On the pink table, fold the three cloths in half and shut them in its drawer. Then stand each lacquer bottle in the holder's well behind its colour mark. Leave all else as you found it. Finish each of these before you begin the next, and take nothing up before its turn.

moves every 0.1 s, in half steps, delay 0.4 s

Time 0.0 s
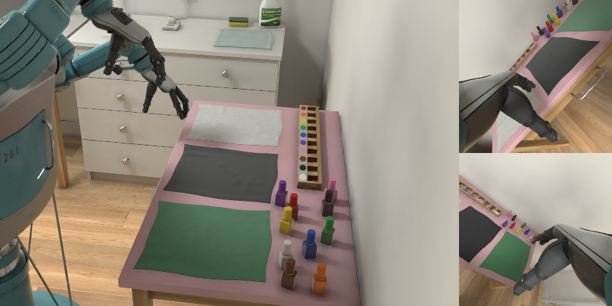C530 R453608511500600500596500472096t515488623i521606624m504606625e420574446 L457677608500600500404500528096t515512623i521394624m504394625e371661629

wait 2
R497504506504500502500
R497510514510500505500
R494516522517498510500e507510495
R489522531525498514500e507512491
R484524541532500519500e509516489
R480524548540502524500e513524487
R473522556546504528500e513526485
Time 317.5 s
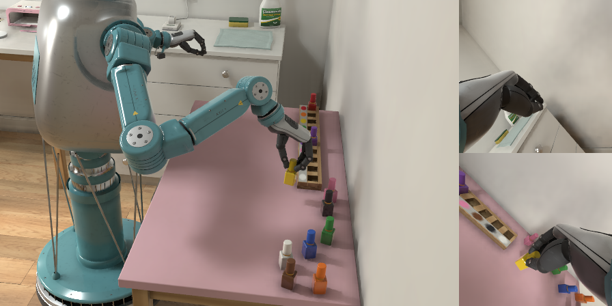C530 R544675536499600499600500491010t515535625i522560625m504559625e459647504 L480678739566571524434571475000t514457624i521447625m504451625e380625757

R510498563502496500500e544516524
R512500569502494500500
R513500577502492500500
R513498583502492498500
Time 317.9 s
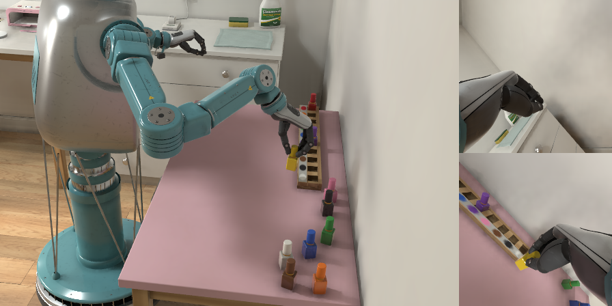C530 R546675553500600499600500496010t515535625i522560625m504559625e469636503 L480678739566571524434571475000t514457624i521447625m504451625e380625757

R513500583500492498500
R513500583500492500500
R511500583500494500500t502516494
R509498583500494498500
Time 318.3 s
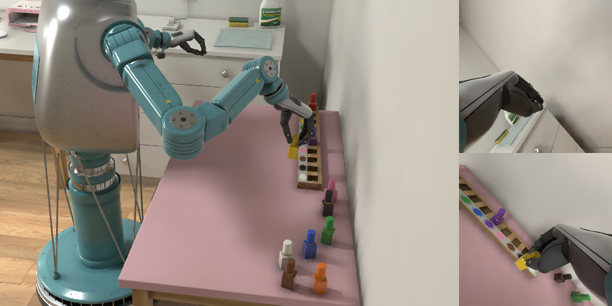C530 R548674565500600500600500499010t515535625i522560625m504559625e480644512 L480678738566571524434571475000t514457624i521447625m504451625e380625757

R509498583500494498500
R511500581500494500500
R511502577500494500500
R511500575500494500500
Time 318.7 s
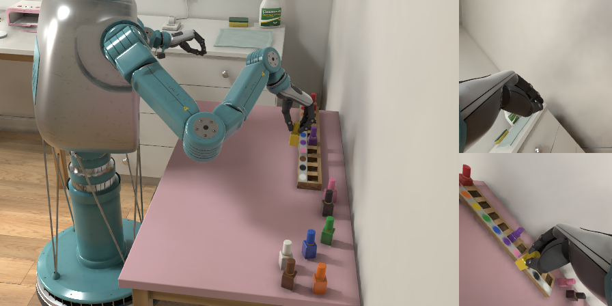C530 R551674585500600500600500505010t515535624i522560625m504559625e490653526 L480678739566571525434571475000t514457624i521447625m504451625e380625757

R509500573500494500500
R512500569502494500500
R512502565502494498500
R513502561500494498500
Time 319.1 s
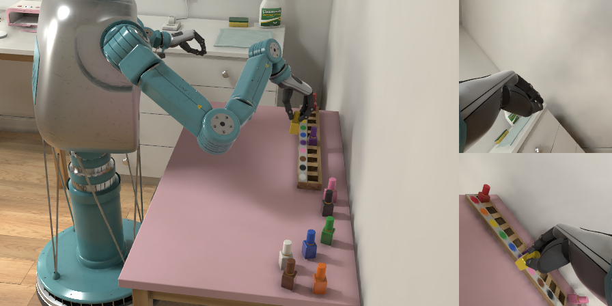C530 R553674602500600500600500510010t515535624i522560625m504559625e498657541 L480678739566571524434571475000t514457624i521447625m504451625e380625757

R513500559500494500500
R519500554
R528502549500498498500
R536506541500498498500
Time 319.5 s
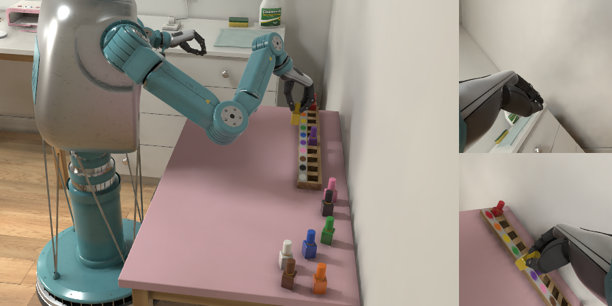C530 R556675617500600500599500514010t515535624i522560625m504559625e503657554 L480678739566571524434571475000t514457624i521447625m504451625e380625757

R543508532
R547510518
R545512510
R534520503
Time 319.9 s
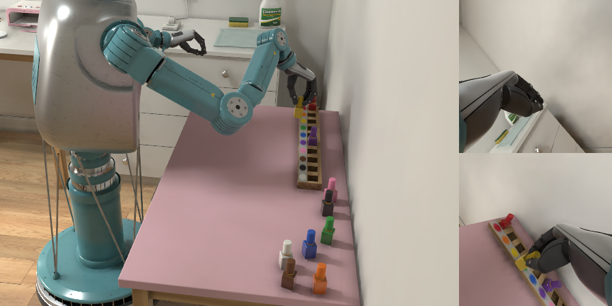C530 R560675629500600500599500517010t515535624i522560625m504559625e506656565 L480678739566571524434571475000t514457624i521447625m504451625e380625757

R518524500
R506518499
hold
R500500500500498500500
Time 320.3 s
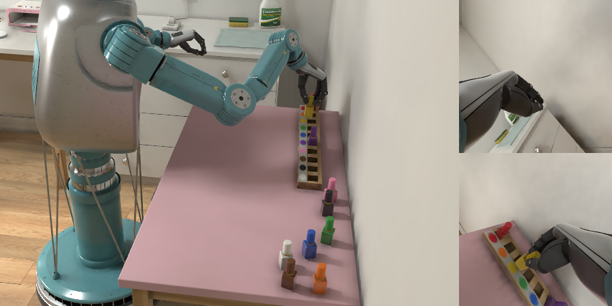C530 R569677634500600500598500518010t515535624i522560625m504559625e507653572 L480678739566571524434571475000t514457624i521447625m504451625e380625757

hold
R500500500t501516495m501494497
hold
R500500500500504500500
